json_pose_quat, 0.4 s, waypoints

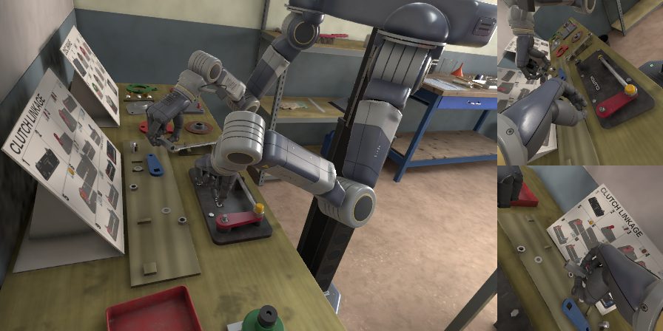R 531 -20 132, 14 5 -99, 87 47 14, 8, tips 18 31 106, 18 62 108, 6 45 62, -10 42 56, -22 42 51. L 436 185 113, -1 -2 -100, 1 100 -2, 3, tips 15 -38 125, 24 -56 125, 7 -56 125, -10 -40 66, -22 -40 59. Base. Camera 632 694 527, -38 -77 -51, -92 36 15
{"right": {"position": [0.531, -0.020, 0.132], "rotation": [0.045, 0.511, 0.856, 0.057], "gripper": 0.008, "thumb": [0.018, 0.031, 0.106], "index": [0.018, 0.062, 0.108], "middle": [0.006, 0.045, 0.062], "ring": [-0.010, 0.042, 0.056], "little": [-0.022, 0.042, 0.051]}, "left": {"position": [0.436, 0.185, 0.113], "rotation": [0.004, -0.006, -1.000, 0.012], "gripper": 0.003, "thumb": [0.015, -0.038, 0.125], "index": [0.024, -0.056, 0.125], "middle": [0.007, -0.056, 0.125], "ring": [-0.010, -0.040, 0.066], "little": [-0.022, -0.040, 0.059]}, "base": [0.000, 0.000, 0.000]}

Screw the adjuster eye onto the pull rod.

{"right": {"position": [0.501, -0.046, 0.122], "rotation": [0.056, 0.634, 0.768, 0.067], "gripper": 0.000, "thumb": [0.018, 0.035, 0.104], "index": [0.019, 0.055, 0.105], "middle": [0.006, 0.044, 0.063], "ring": [-0.010, 0.042, 0.057], "little": [-0.021, 0.041, 0.052]}, "left": {"middle": [0.007, -0.057, 0.125], "little": [-0.021, -0.040, 0.059]}}
